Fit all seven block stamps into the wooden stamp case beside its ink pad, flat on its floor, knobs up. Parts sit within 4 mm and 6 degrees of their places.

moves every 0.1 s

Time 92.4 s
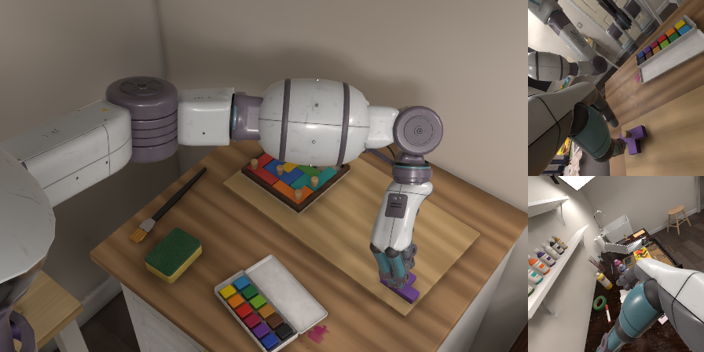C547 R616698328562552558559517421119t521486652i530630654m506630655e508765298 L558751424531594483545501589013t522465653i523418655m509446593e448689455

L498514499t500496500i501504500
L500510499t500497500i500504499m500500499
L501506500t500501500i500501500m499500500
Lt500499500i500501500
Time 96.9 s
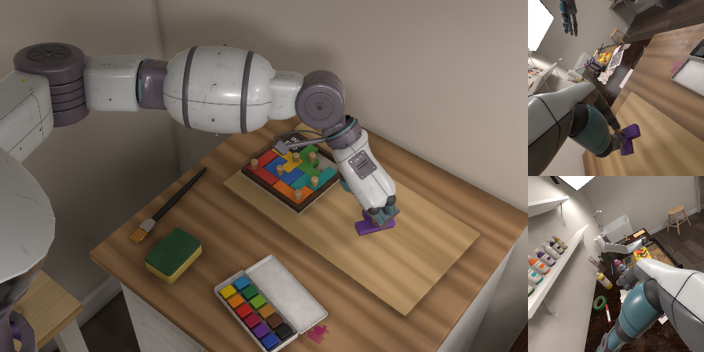C547 R616698328562552558559517421119t521486652i530630654m506630655e508765298 L548742450529594517444503582001t521457653i524427655m509445579e409684471

L494499516500479499500e482490505
L494499517500479499500
L494499517500480499500
L494501516500480500500
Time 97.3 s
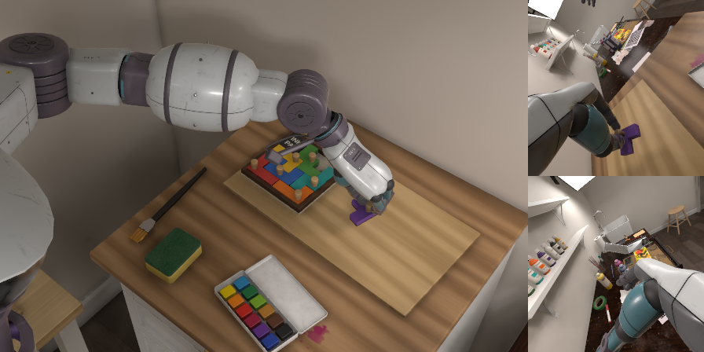C547 R616698328562552558559517421119t521486652i530630654m506630655e508764298 L545742456524594524422504563001t521457653i524427655m509445579e402681473

L494500517500479500500
L494499517500479500500
L494500517500479499500
L495500516500479499500
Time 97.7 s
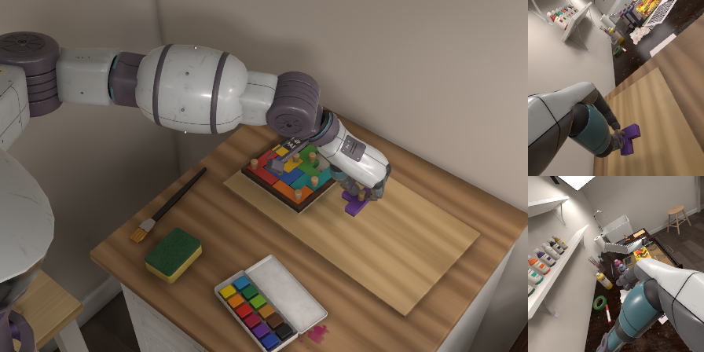C547 R616698328562552558559517421119t521486652i530630654m506630655e508764298 L542742463516594529408504538001t521457653i524427655m509445579e398681473

L495500517501479500500
L495500517501479500500e499505499
L495501517501479500500e500505499
L494502517501479500500
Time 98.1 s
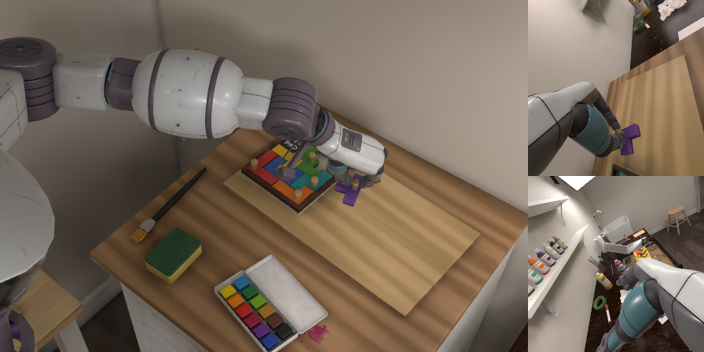C547 R616698328562552558559517421119t521486652i530630654m506630655e508765298 L540742471507595532401504510001t521457653i524427655m509445579e397683473

L495501517501479500500
L495501517501479500500
L495502517501479500500
L495502517500479500500
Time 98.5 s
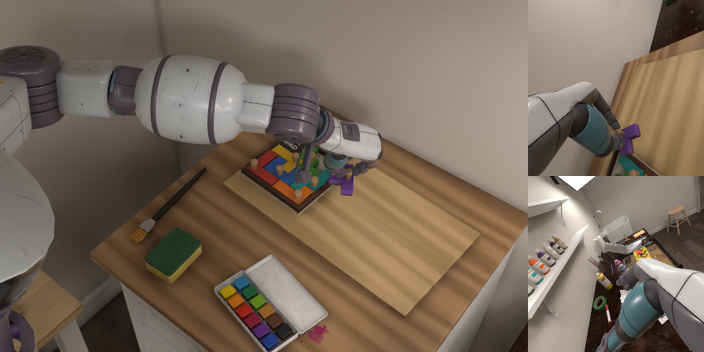C547 R616698328563552558559517421119t521486652i530630654m506630655e508765298 L537742478498595533402505481001t521457653i524427655m509445579e399687471

L495501517501479500500e510504498
L494502518501479501500
L494503517501479501500
L495503517501479501500
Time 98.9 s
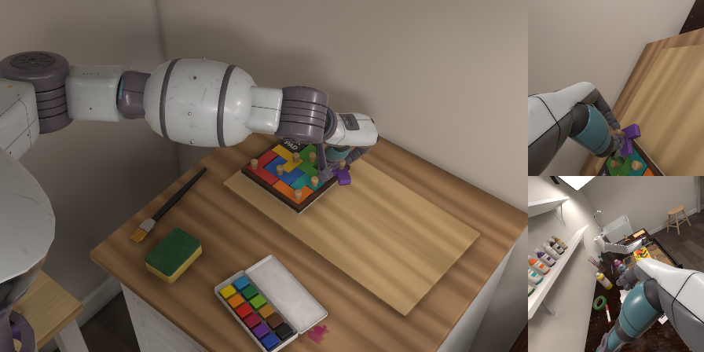C547 R616698328563552558559517421119t521486652i530630654m506630655e508765298 L534743485489595530412505453001t521457653i524427655m509445579e403689470

L495502517501479500500
L494502518501479501500
L494503518501479501500e517502496
L495503517501479501500e518501496
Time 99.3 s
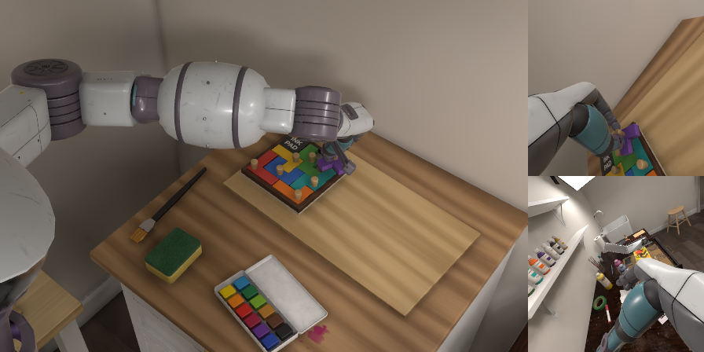C547 R616698328563552558559517421119t521486652i530630654m506630655e508765298 L532744492480595526429505430001t521457653i524427655m509445579e408691469

L495502516501481501500e517501496
L496503514500483501500e516502496
L496503511500487501500
L498503508501490501500
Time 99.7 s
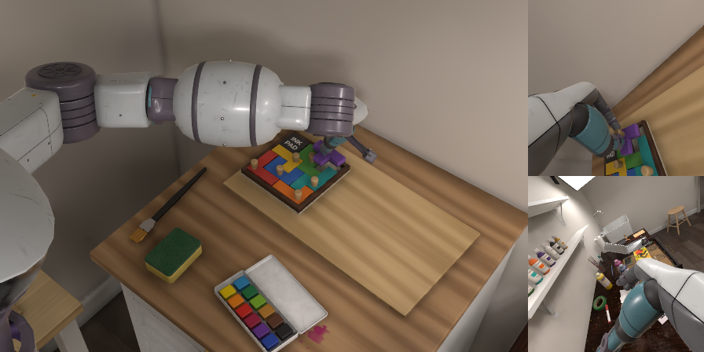C547 R616698328563552558559517421119t521486652i530630654m506630655e508764298 L530745498475595520448504415001t521457653i524427655m509445579e414691468

L498505505501493501500
L499508503
L500510502500498500500
L500511500
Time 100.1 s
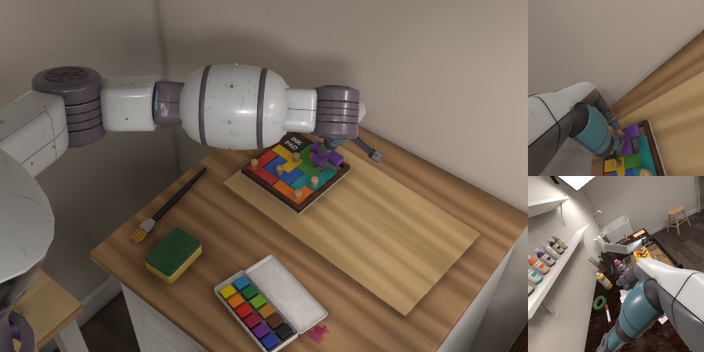C547 R616698328563552558559517421119t521486652i530630654m506630655e508764298 L529748499473594519454504412001t521457653i524427655m509445579e416693466

L500509500
L500506500
L500503500
hold
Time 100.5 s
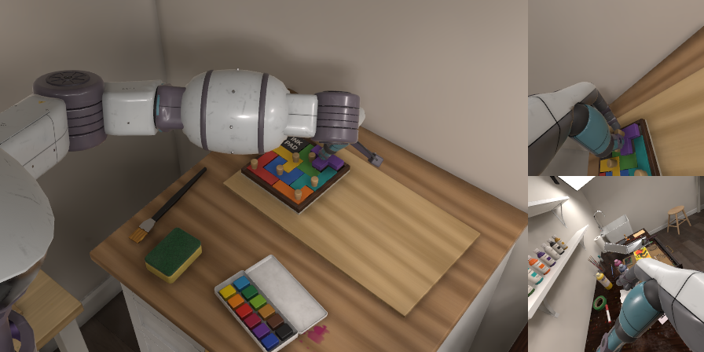C547 R616698328563552558559517421119t521486652i530630654m506630655e508764298 L529750499473594519454504411001t521457653i524427655m509445579e416694466

hold
hold
L500501501501500499500
L501501502502501499500t502492498i502509496m500499500
L501501503
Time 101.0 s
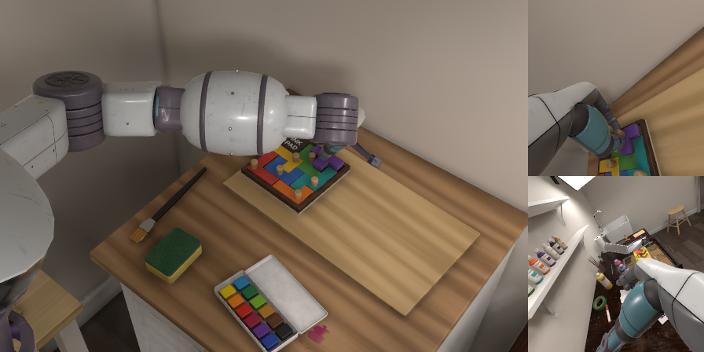C547 R616698328563552558559517421119t521486652i530630654m506630655e508764298 L529751499474594520454506412001t521457653i524428655m509445579e416694466

L501500502501500499500
L501502501
L500505500
L500506500
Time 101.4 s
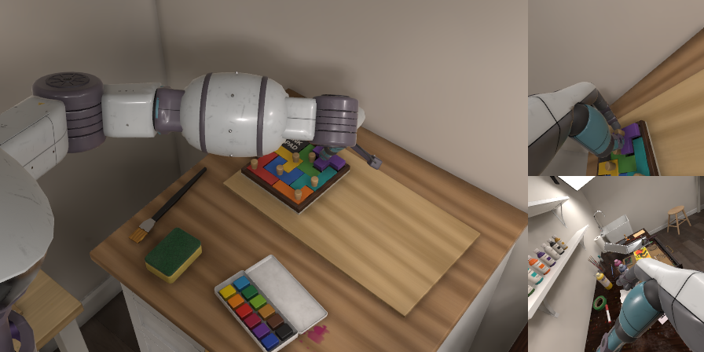C547 R616698328563552558559517421119t521486652i530630654m506630655e508764298 L530752500474594521454507412001t522457653i525428654m509444579e416695466

L500505500
L500504500
hold
hold
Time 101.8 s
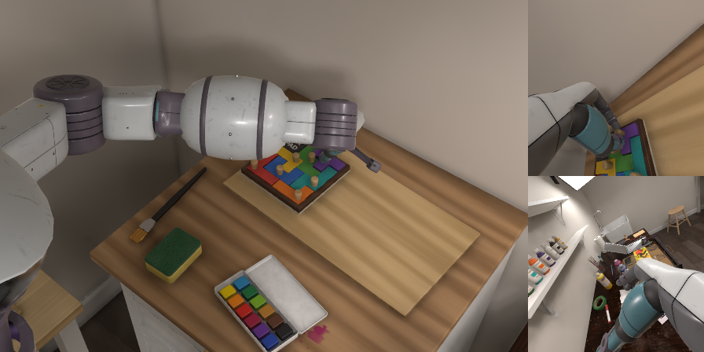C547 R616699328562552558559517421119t521486652i530630654m506630655e508765298 L530754500474594521454507412001t522458653i525428654m509444579e415696465

hold
hold
hold
L501502501496500503500
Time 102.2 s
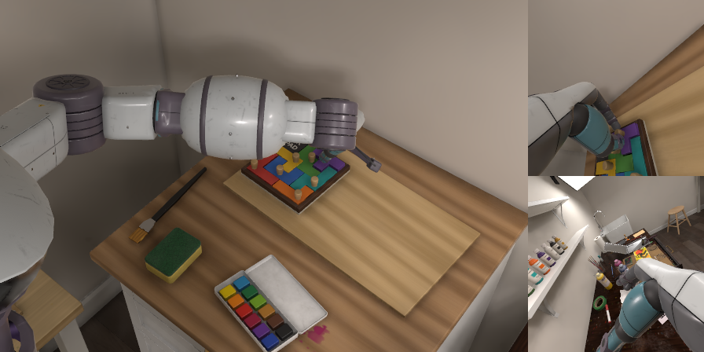C547 R616698328563552558559517421119t521486652i530630654m506630655e508764298 L530753500474594521454507412001t522458653i525428654m509444579e415696465

L502504502493500505500
L502504502494500504500
L501504501
L500503500
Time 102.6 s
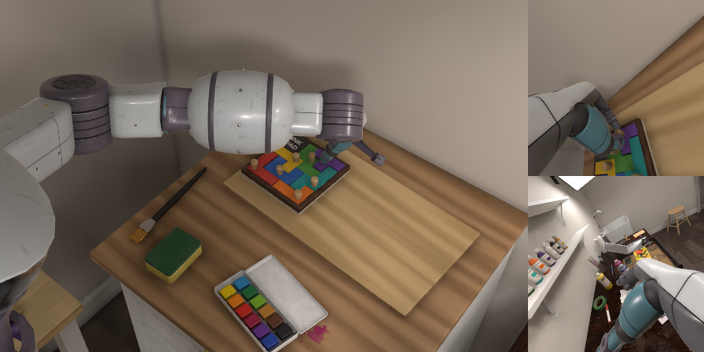C547 R616698328563552558559517421119t521486652i530630654m506630655e508764298 L530755501470594515454499411001t522458653i525428654m509444579e418695465

hold
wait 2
Lt501493498i501506498
Lt500498500i500502500
Lt500501500i500499500
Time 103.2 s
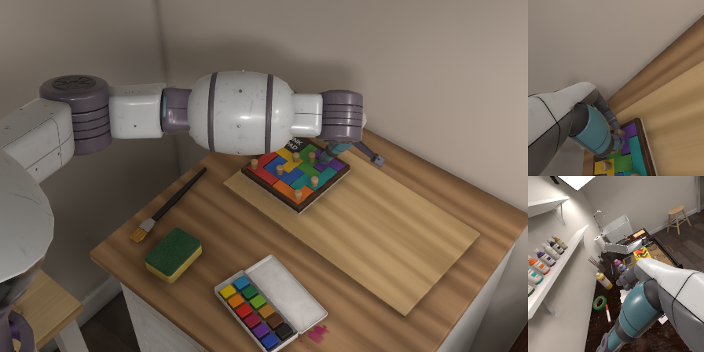C547 R616698328563552558559517421119t521486652i530630654m506630655e508764298 L530755500470594515454499411003t522459653i525427654m509444579e418695465

hold
Lt500501500
Lt500501500i500499500
Lt501503500i500497500
Lt500505500i499495500
Li499496500m500500501
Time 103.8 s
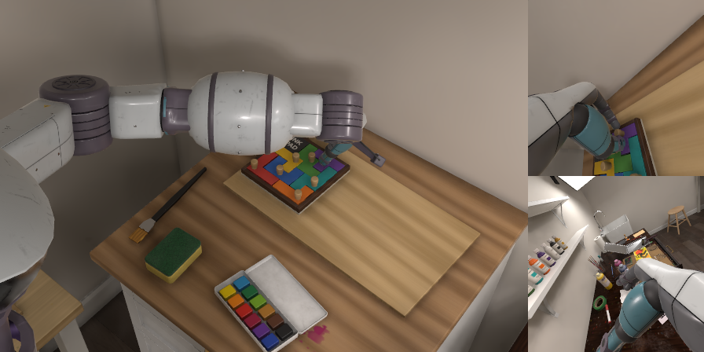C547 R616698328563552558559517421119t521486652i530630654m506630655e508764298 L530755500470594515454499411007t522462653i524424654m509444579e418696465

Lm500501507
Li500498501m500500507
L500497500i500498501m500500506e501495502
L500493500t500501500i499497500m499499505
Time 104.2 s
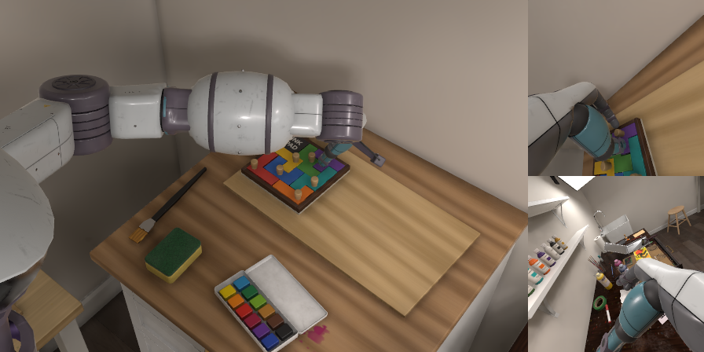C547 R616698328563552558559517421119t521486652i530630654m506630655e508764298 L530755500470594515454499411012t522464653i524420655m509445586e418695465

L500487500i499498500m499500503
L499484499m500500503
L498481498500504500500t500501500m500500503
L496478497500508500500
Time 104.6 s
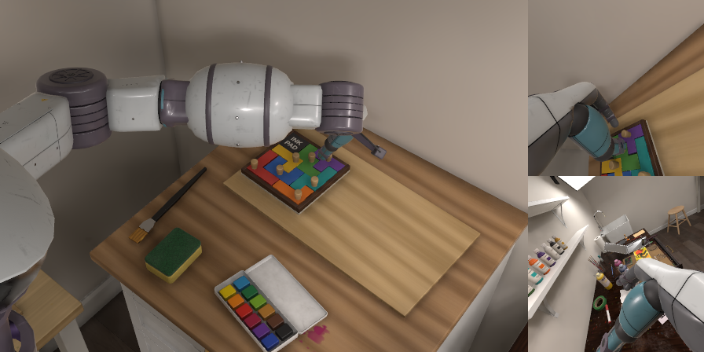C547 R616698328563552558559517421119t521486652i530630654m506630655e508764298 L530749500470594515452499412013t522465653i523418655m509445590e417692466

L492475493500512500500m500500502
L487470488500514500500m500501502e474485511
L482468483500516500500e468483512
L478466479499517500500e464483511
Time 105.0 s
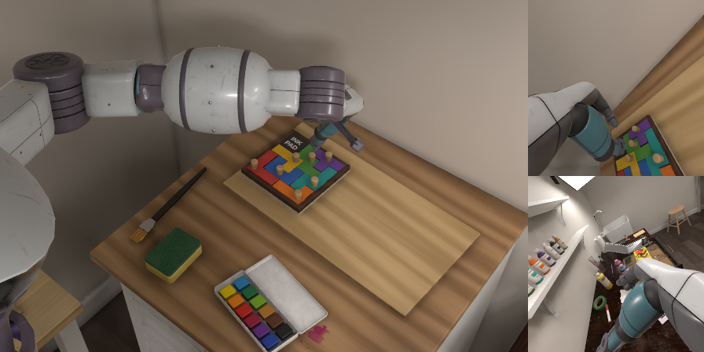C547 R616698328562552558559517421119t521486652i530630654m506630655e508765298 L526737496474594522436500423014t521466653i523418655m509445592e407687470

L475465475499517500500e462484509
L473465474499516500500e461484507
L474470475499514501500e465486505
L477476478499512501500e471488504
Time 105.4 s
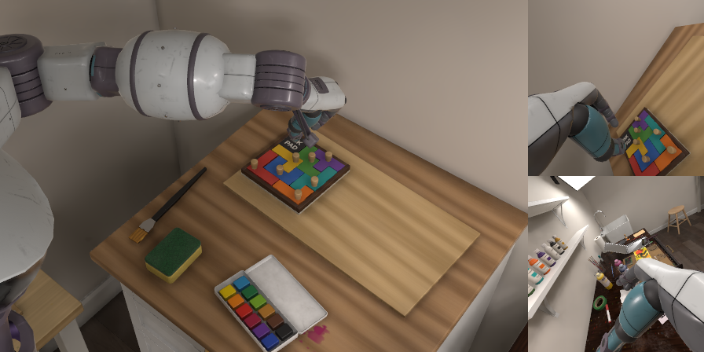C547 R615698328562552558559517421119t521486652i530630654m506630655e508764298 L515724486480594527421501439014t521466653i523418655m509446593e392681473

L483483483499509501500
L489489489499505501500
L495494494499502500500
L498498498499501500500
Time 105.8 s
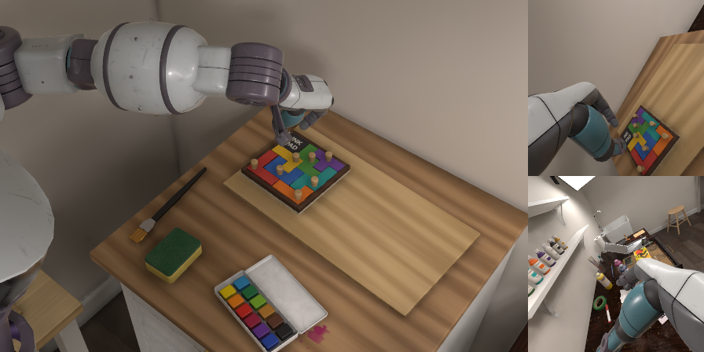C547 R615698328563552558559517421119t521486652i530630654m506630655e508765298 L510718481482594529416500446014t521466653i523418655m509446593e386678474

hold
hold
hold
hold
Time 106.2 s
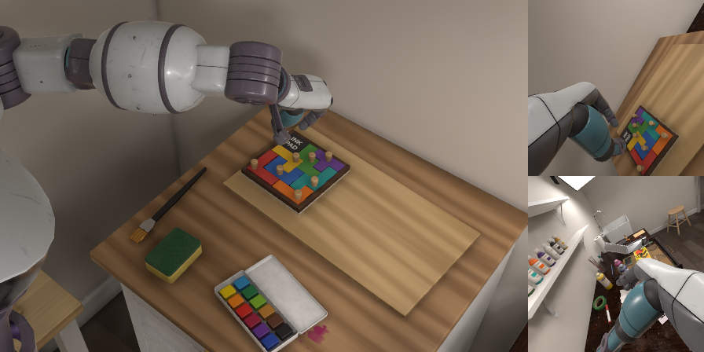C547 R616698328563552558559517421119t521486652i530630654m506630655e508765298 L510718481482594529415500447014t521466653i523418655m509446593e385678474

hold
hold
hold
hold
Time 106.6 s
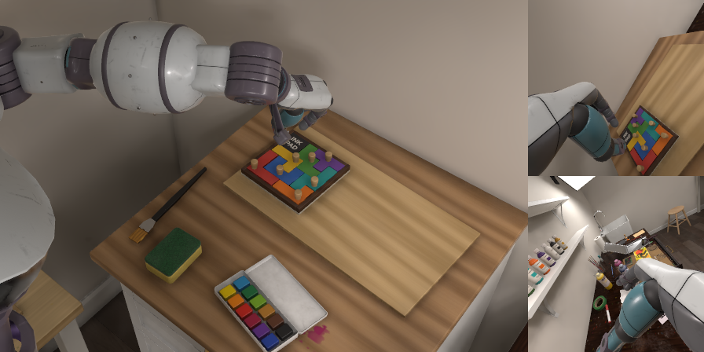C547 R616698328563552558559517421119t521486652i530630654m506630655e508765298 L510718481482594528415500447014t521466653i523418655m509446593e385678474

hold
hold
hold
hold
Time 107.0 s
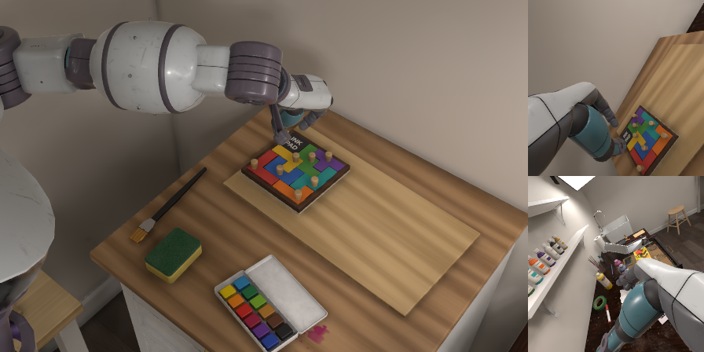C547 R616698328563552558559517421119t521486652i530630654m506630655e508765298 L510718481482594528415500447014t521466653i523418655m509446593e385678474

done
